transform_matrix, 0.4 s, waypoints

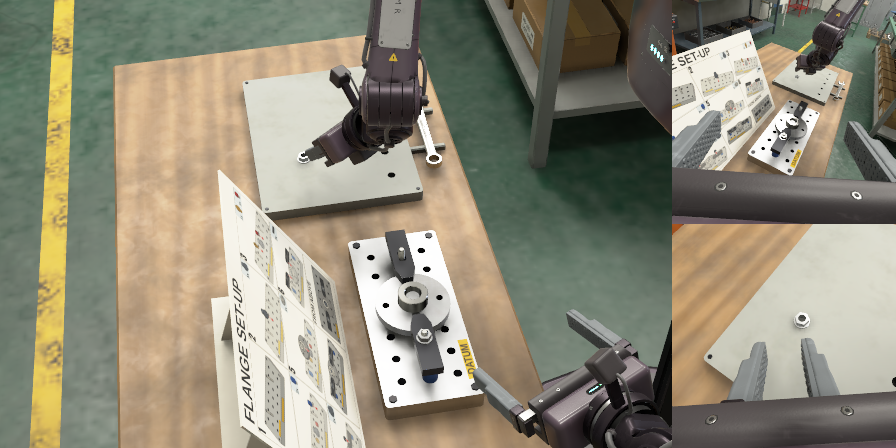R 476 -390 85, 29 -65 -70, -91 -41 0, 30. L 492 272 340, 11 -95 -28, -98 -15 13, 110. Base. Camera 901 826 1208, -24 -66 -71, -93 38 -4
right matrix: 0.290 -0.912 0.289 0.476 -0.639 -0.410 -0.650 -0.390 0.712 0.004 -0.702 0.085; gripper: 0.030
left matrix: 0.164 -0.980 0.112 0.492 -0.260 -0.152 -0.954 0.272 0.952 0.127 -0.280 0.340; gripper: 0.110
base: 0.000 0.000 0.000

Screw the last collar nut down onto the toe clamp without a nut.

right matrix: 0.347 -0.843 0.412 0.476 -0.543 -0.539 -0.645 -0.457 0.765 0.001 -0.644 0.054
left matrix: 0.164 -0.980 0.112 0.492 -0.262 -0.153 -0.953 0.271 0.951 0.127 -0.282 0.340
